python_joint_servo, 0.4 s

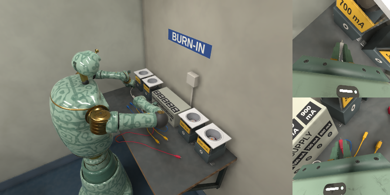R joints 86 19 -103 109 95 -141 6, 496 -128 86, 55 -46 -70, -65 -76 -1, 12. L joints 46 64 -49 114 66 -99 -74, 512 401 74, 47 29 -84, 53 -84 0, 12. Torso joints 308. Base. Camera 2 -913 960, 35 73 -59, 88 -47 -5
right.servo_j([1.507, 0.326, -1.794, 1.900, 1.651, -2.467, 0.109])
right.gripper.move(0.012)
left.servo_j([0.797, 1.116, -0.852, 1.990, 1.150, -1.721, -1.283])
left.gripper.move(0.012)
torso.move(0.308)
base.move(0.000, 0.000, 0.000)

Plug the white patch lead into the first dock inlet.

right.servo_j([1.441, 0.116, -1.747, 1.790, 1.439, -2.347, -0.176])
right.gripper.move(0.000)
left.servo_j([0.730, 1.267, -0.824, 1.990, 1.127, -1.381, -1.658])
left.gripper.move(0.006)
